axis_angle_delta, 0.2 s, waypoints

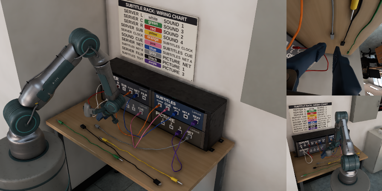R 493 -59 103, 25 63 -73, -88 46 10, 25. Base. Camera -738 -980 1170, 76 40 -52, 46 -89 -1

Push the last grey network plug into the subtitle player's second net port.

position: 1.4 3.2 -1.8; rotation: -0.04 0.02 1.00 7.3
